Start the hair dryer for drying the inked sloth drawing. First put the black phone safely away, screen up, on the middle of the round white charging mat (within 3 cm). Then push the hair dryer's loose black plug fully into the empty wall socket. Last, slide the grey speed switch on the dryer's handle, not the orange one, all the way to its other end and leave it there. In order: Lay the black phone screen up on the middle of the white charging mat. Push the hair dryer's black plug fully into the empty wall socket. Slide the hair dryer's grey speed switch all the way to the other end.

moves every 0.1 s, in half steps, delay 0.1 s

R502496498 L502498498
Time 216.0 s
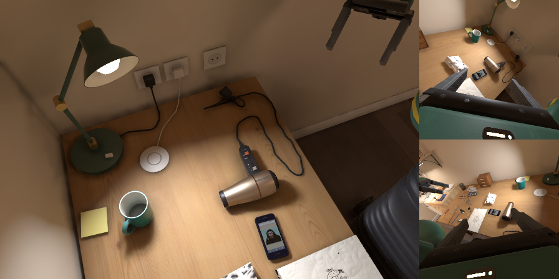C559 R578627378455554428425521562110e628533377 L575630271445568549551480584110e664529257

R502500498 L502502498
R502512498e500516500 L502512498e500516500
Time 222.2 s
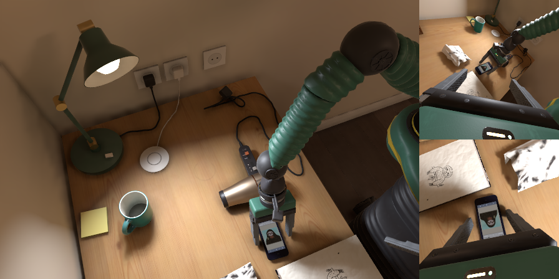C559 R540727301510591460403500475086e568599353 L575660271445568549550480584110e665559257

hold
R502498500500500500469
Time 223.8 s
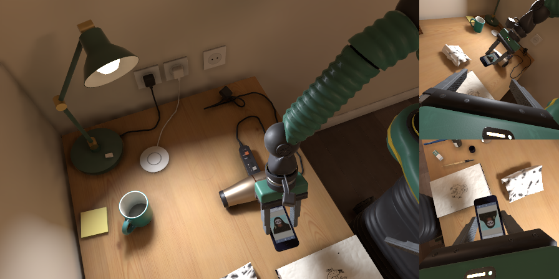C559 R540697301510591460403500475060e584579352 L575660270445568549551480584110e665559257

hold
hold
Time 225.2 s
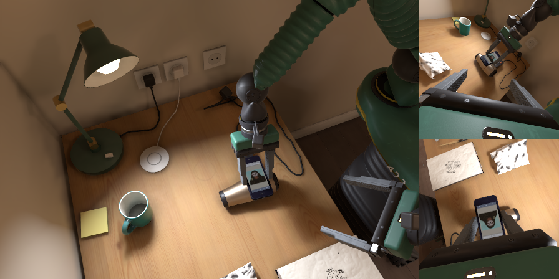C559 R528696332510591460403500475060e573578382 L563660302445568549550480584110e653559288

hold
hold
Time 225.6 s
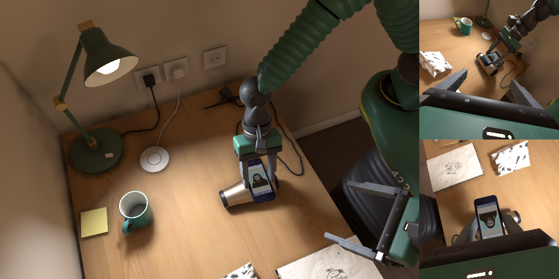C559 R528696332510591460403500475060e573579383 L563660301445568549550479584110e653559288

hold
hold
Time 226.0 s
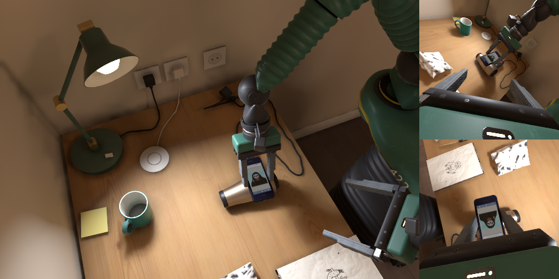C559 R528696332510591460403500475060e573579383 L563660301445568549550480584110e653559288

R474498512500516500500
R452500521500524500500
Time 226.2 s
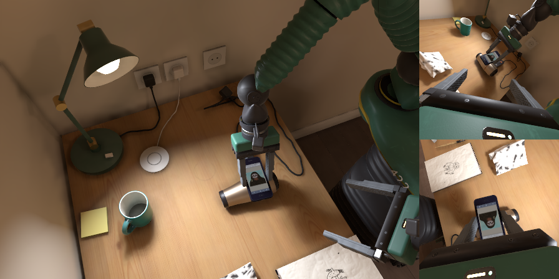C559 R526696333508591460402500481060e572579383 L563660301445568549551480584110e653559288

R435504527500532500500
R436506525500536502500
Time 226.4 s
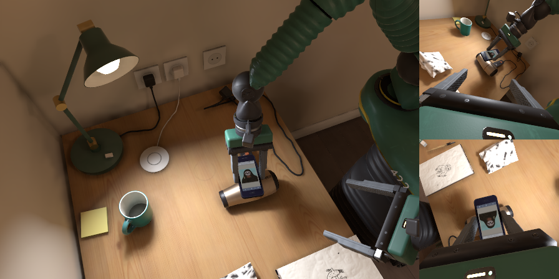C559 R521696335505591459401501489060e571580383 L563660301445568549551480584110e653559288

R442506523500538502500
R444506524502538502500
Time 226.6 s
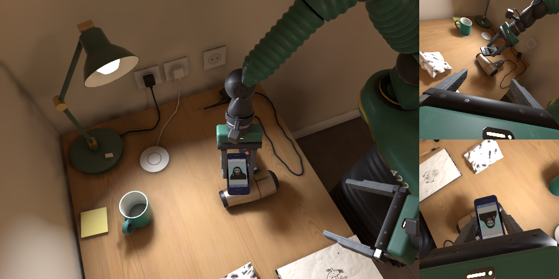C559 R512698338498591459400501506060e569582384 L563660301445568549550480584110e653559288

R441506525502538502500
R440508525500536502500
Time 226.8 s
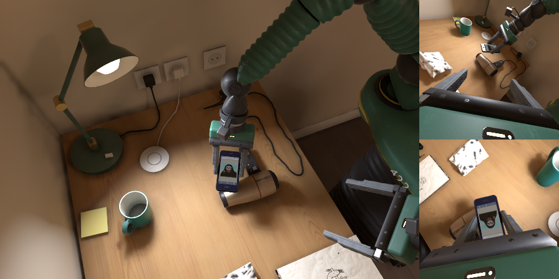C559 R507698340494591460401500516060e568583383 L563660301445568549550480584110e653559288

R440510525500538500500
R437510527500538500500
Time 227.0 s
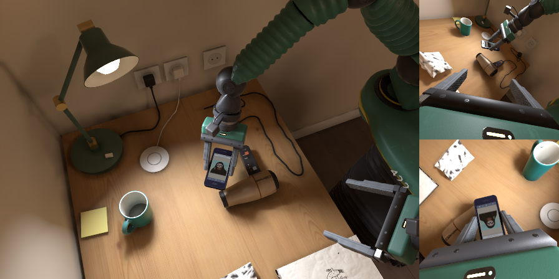C559 R499700344487591461406501533060e565586383 L563660301445568549550480584110e653559288

R435510529502538502500
R437510529502538502500
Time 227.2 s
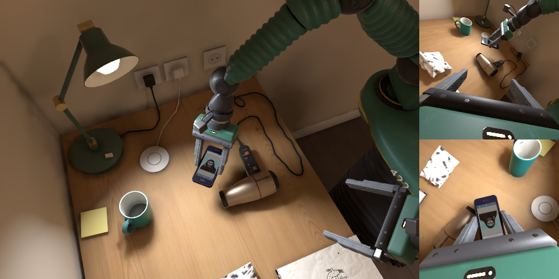C559 R491702347482591463411501546060e563589381 L563660301445568549550480584110e653559288

R437508527500538502500
R437508527500538502500
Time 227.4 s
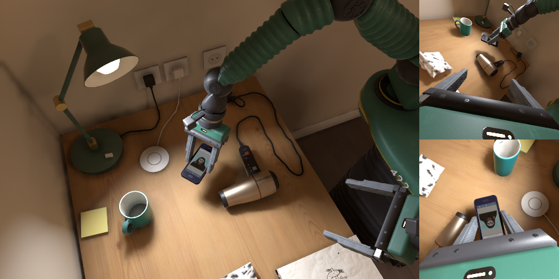C559 R484703350477591466419501558060e561592380 L563660301445568549550480584110e653559288

R439508527502538502500
R439508529502538502500
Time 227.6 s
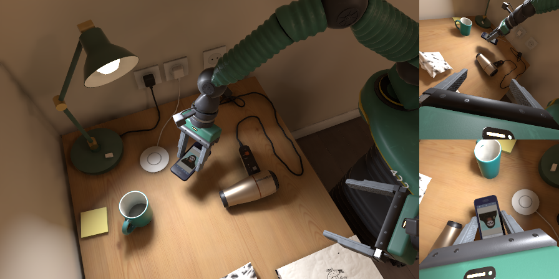C559 R479704352473591469425501566060e560593379 L563660301445568549550480584110e653559288

R439510529502536502500
R441512527500536500500
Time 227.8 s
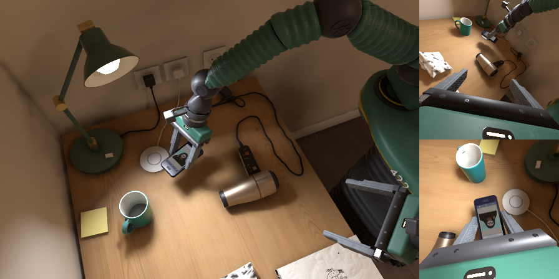C559 R472706355469591473435500576060e558597376 L563660301445568549550480584110e653559288

R443514526500538500500
R448518524502538502500
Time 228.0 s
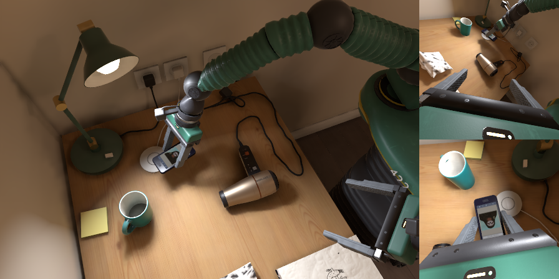C559 R464708359466592479449501586060e555604373 L563660301445568549550480584110e653559288

R452524523502536502500
R450536523502524502500
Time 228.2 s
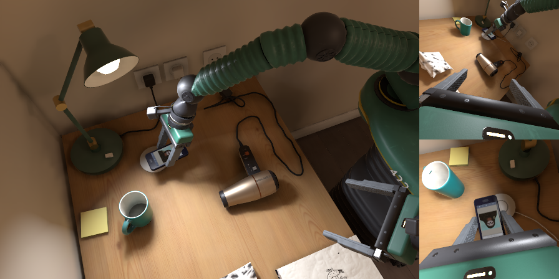C559 R460710361464592483458501591060e554607371 L563660301445568549550480584110e653559288

R448550522502510502500
R461550518
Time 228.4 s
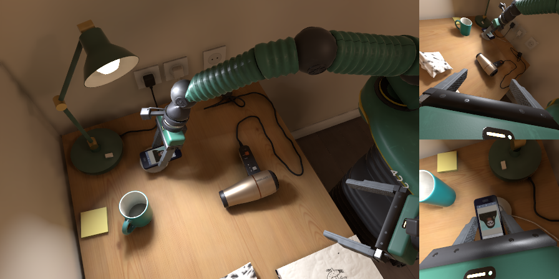C559 R453717363463592486465500594060e549620371 L563660301445568549550480584110e653559288

R478540513
R491524505500500502500
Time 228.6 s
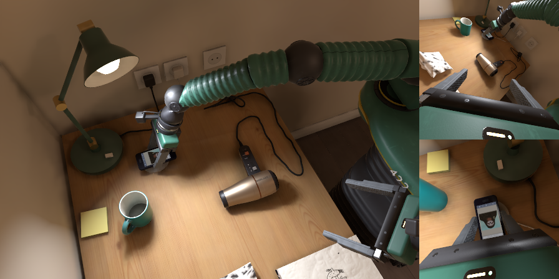C559 R450722365462592486465500594060e548627372 L563660301445568549550480584110e653559288

R500516502500500502524
R504506501
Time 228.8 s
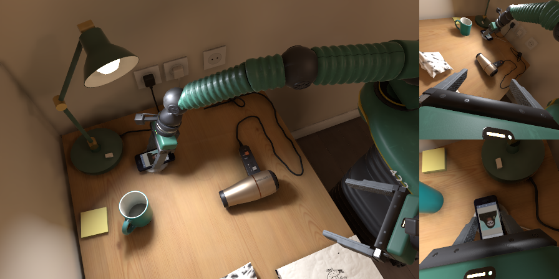C559 R449724365462591486465500594061e548629373 L563660301445568549550480584110e653559288

hold
hold
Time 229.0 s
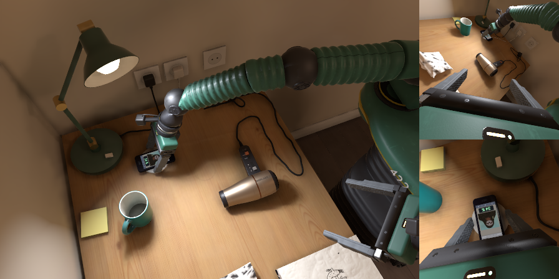C559 R450724365462591486465500594084e548630373 L563660301445568549551480584110e653559288

hold
hold
R504478501
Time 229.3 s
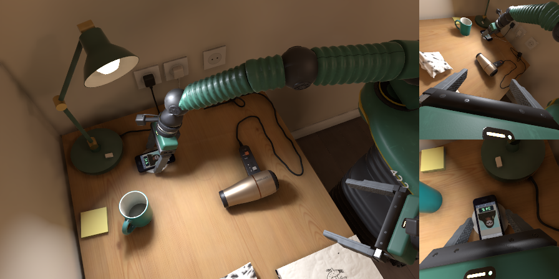C559 R450724365462591486465500594084e548630373 L563660301445568549551480584110e653559288

R511460508500502500496
R532454529500514500500
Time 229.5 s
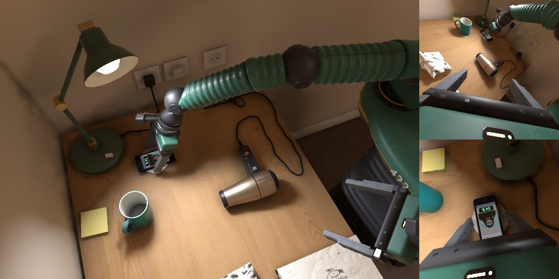C559 R450722365462591486465500594083e548629373 L563660301445568549550480584110e653559288

R555460553498526498496
R569464567498534498500
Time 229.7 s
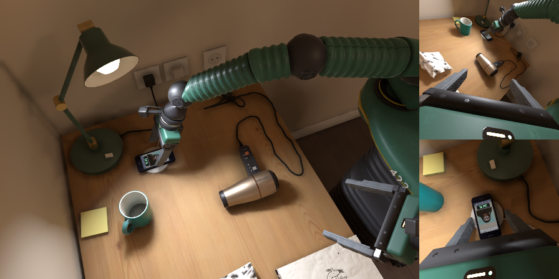C559 R455717371461591489474501597076e550615373 L563660301445568549551480584110e653559288

R574468574498536498497
R577470577498536498500
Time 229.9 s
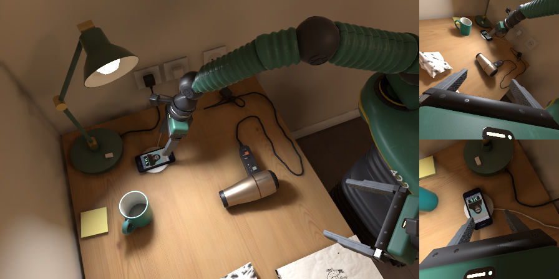C559 R463714379460591493487502599073e554606373 L563660301445568549551480584110e653559288

R577472577499536496496
R579476577499536496500
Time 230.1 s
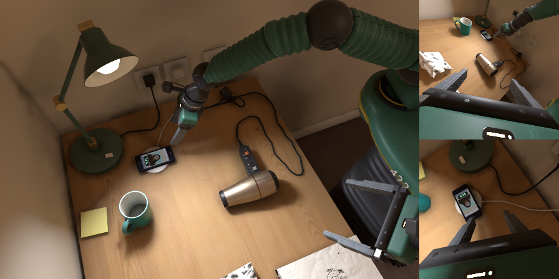C559 R469712385459591497497502600069e556602374 L563660301445568549551480584110e653559288

R579480577498536498496
R579486577498536498500
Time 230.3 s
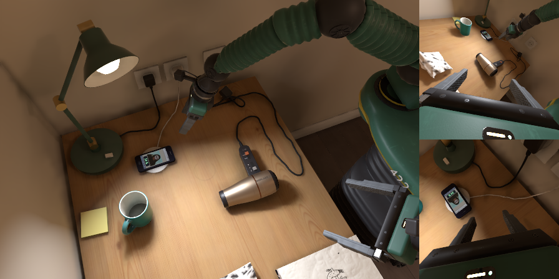C559 R479709395460592502513503599065e561593377 L563660301445568549551480584110e653559288

R581490577499538496496e525466522
R581496579497538495500e523470524
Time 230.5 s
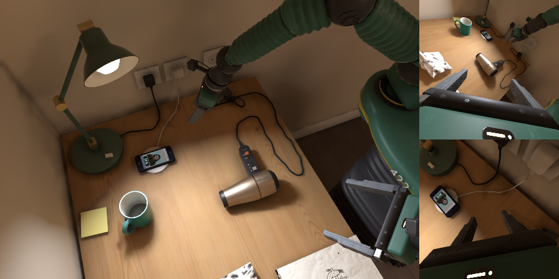C559 R487708403462592507527504596061e564588379 L563660301445568549551480584110e653560288

R581500577496536497496
R582502575498536498500
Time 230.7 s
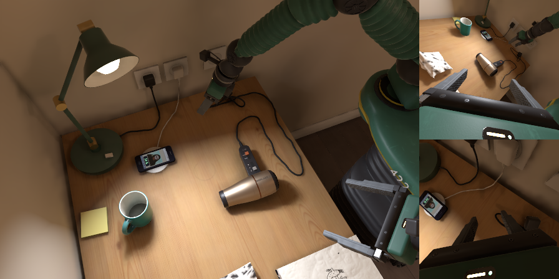C559 R493708410463592510536505593057e565587381 L563660301445568549551480584110e653560288

R582504575498536498497
R576508570498534498500
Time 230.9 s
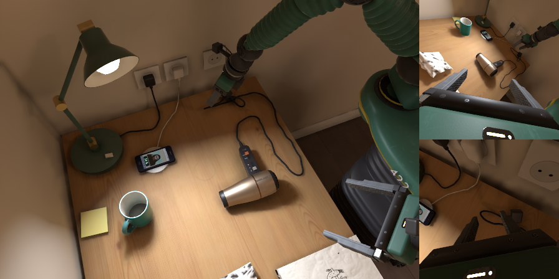C559 R504709420465593515551506586054e568583386 L563660301445568549551480584110e653559288

R567512563499530496500
R542520543500520498500
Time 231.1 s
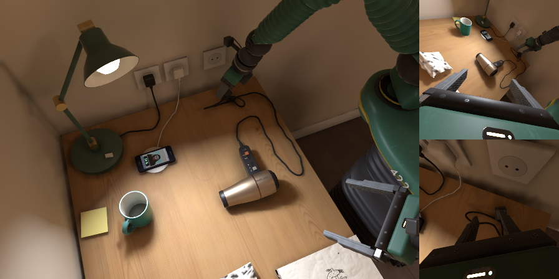C559 R511711427468593518561506579054e569582389 L563660301445568549551480584110e653559288

R515524522
R503516509500502498500
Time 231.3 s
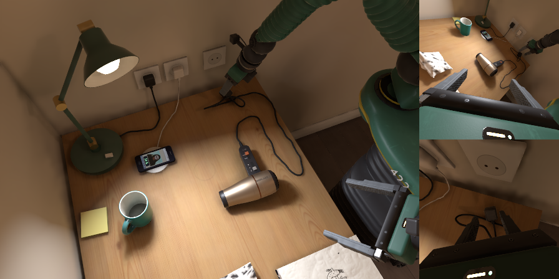C559 R512714430469593519564506577054e568584393 L563660301445568549551480584110e653559288

R502504502
hold
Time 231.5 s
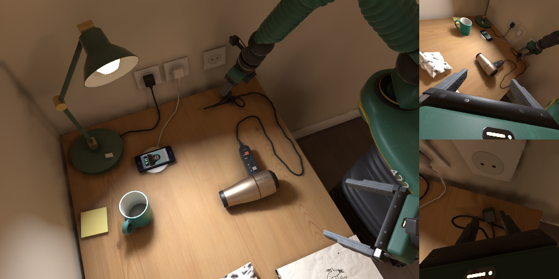C559 R512715430470594519564505577054e568585392 L563660301445568549550480584110e653559288

hold
R497508504504502501500
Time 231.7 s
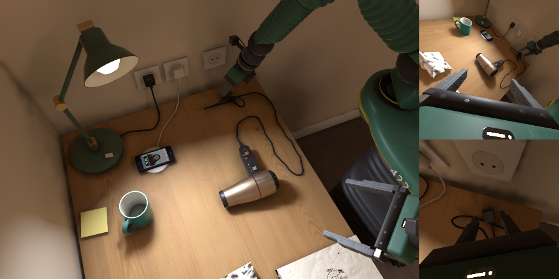C559 R512715430470593519564505577054e568585392 L563660301445568549551480584110e653559288

R495522509506502501500
R493528509506502501500
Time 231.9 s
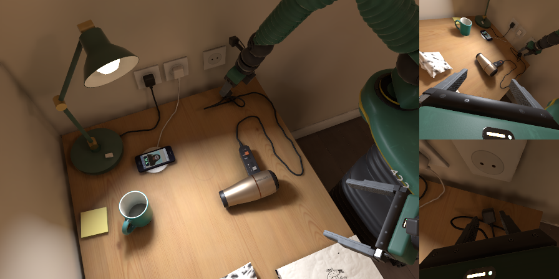C559 R512717431470593521564503576054e566587393 L563660301445568549551480584110e653559288

R493524509506502501500
R495518507
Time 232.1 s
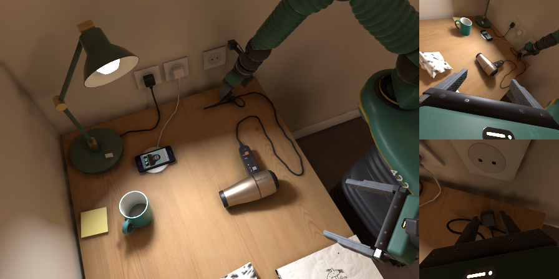C559 R511720432470593523565502576054e565588393 L563660301445568549550480584110e653559288

R497514504
R500506502
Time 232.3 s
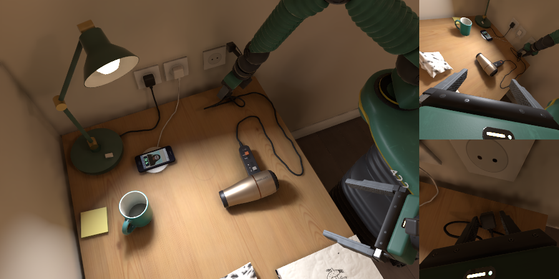C559 R510722433470592524565502576054e563590394 L563660301445568549550480584110e653559288

hold
hold
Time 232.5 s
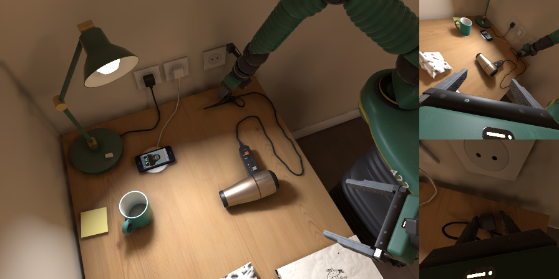C559 R510723433470592524565502576054e563591395 L563660301445568549551480584110e653559288

R502496498500500502460
R502496498500500500460
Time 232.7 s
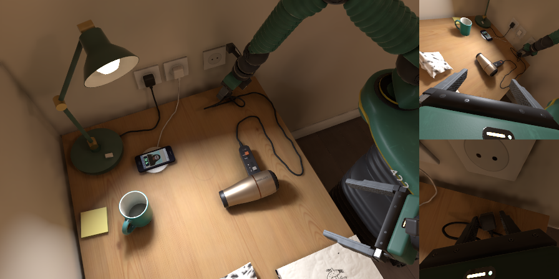C559 R510723433470592524565502576053e563591396 L563660301445568549551480584110e653559288

R502496500500500500460
R502496498500500500461
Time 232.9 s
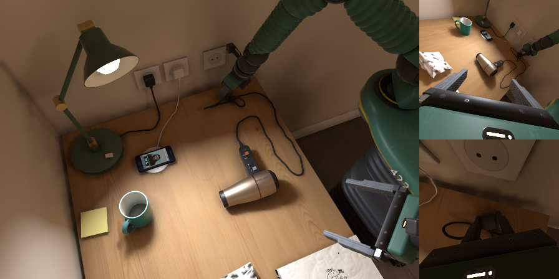C559 R510723433470592524565502576036e563591395 L563660301445568549551480584110e653559288

R502494498
R505480493
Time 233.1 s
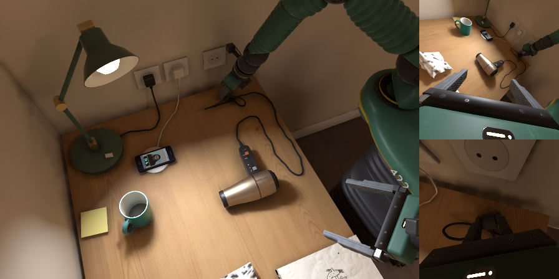C559 R510723433470592524565502576035e563591395 L563660301445568549550480584110e653559288

R509464483
R512446474
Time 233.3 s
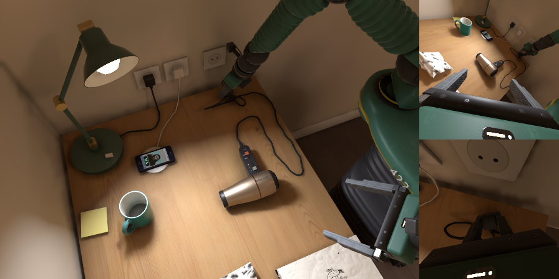C559 R510719431470592524565502576035e564589392 L563660301445568549550480584110e653559288

R513434470
R512442474
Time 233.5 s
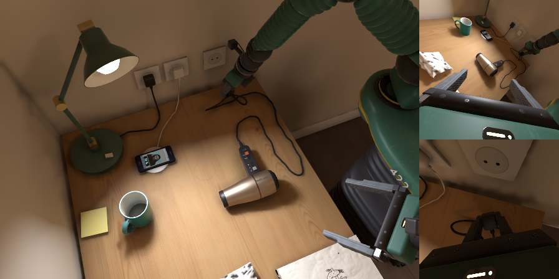C559 R511713428469592523565502576035e567584386 L563660301445568549550480584110e653559288

R511458481e513486441
R505478491
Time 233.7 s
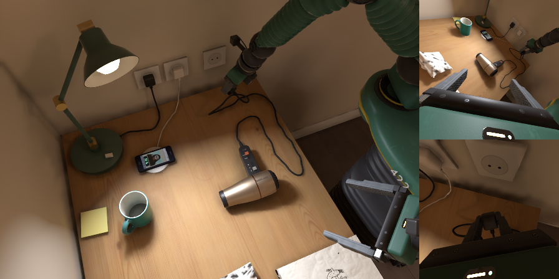C559 R512709426470592523565502576035e568583383 L563660301445568549551480584110e653559288

hold
hold
